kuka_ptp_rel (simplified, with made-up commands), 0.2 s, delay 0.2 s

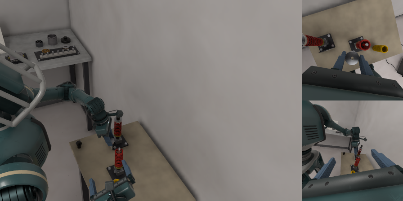R joints 7 51 24 123 -48 83 -67, 325 -225 396, 9 98 -19, 90 0 43, 110. L joints 60 33 -61 121 -121 101 49, 424 88 199, 28 -12 -95, -42 -91 0, 40. Torso joints 491. Base. Camera 177 -742 1143, 36 69 -63, 92 -39 10

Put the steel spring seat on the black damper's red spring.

R: PTP_REL {A1 0.09, A2 0.06, A3 -0.02, A4 -0.02, A5 0.05, A6 -0.02, A7 0.07}
L: PTP_REL {A1 1.79, A2 -1.31, A3 -0.74, A4 -1.07, A5 0.97, A6 0.12, A7 0.86}
L: GRIP(0.7)
